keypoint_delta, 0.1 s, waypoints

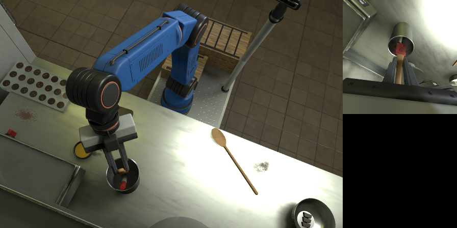R -74 727 127, 15 89 -43, 94 0 34, 20. Camera 957, 9 92 38, 100 -10 0

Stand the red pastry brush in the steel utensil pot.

R511601467495523571458523557
